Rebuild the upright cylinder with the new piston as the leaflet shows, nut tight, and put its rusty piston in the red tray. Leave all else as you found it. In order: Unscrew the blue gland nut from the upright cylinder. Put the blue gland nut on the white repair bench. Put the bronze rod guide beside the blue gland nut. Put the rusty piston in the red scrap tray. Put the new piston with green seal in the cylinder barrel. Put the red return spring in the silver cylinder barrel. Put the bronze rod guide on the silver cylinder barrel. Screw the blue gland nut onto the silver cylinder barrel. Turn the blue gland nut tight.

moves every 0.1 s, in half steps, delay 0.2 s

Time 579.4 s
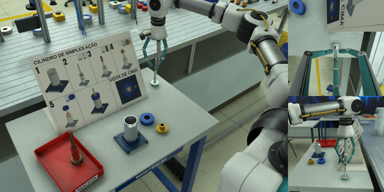C539 R516658493500600500484500599023t500482699i516509699m484509699e598593456

Rt500508500i496498500m504498500
Rt500504500
Rt500504500i496498500m504498500
Rt500503500i496498500m504498500
Rt500504500i496498500m504498500
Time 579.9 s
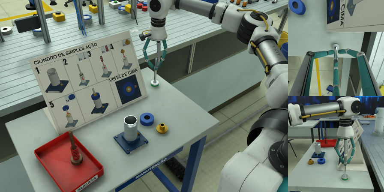C539 R517659493500600500484500599015t500487699i512507699m488507699e598593456

Rt500502499i498498499m503498499
Rt500505498i494496497m508495497
Rt500507497i491495496m511493495
Rt500508497i491495496
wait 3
Ri491496497m510493496
R500494496
hold
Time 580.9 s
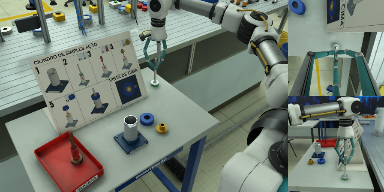C539 R517659493500600500484500599007t500490699i508505698m491506699e598593456

hold
R500464496
R500432496
R498394496
R499370492m511492495
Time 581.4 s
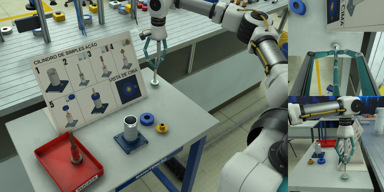C539 R517657493500600500484500599008t500490699i508505698m491506699e598593456

R495360478t500509497i489495496m513491494
R489362459t500510496i487494494m514490493
R481384426t500511496i487493494m515490493
R472414396
R466448373e492476492
